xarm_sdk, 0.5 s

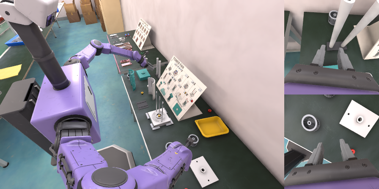R 443 -336 103, 20 16 -97, 62 -78 0, 48. L 652 508 86, 71 -19 -68, -25 -97 1, 38. Base. Camera 242 -530 812, 19 70 -69, 94 -33 -7
right.set_servo_cartesian([443.5, -335.7, 103.1, 179.8, -15.0, 38.6])
right.set_gripper_position(435)
left.set_servo_cartesian([652.0, 507.6, 86.4, 179.5, -47.0, -14.4])
left.set_gripper_position(339)
base.move(0.0, 0.0, 0.0)

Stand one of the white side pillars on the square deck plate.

right.set_servo_cartesian([443.6, -335.9, 103.1, 179.8, -15.0, 38.6])
left.set_servo_cartesian([688.8, 495.4, 70.2, 179.5, -47.0, -14.4])
base.move(-0.1, 0.0, 0.0)
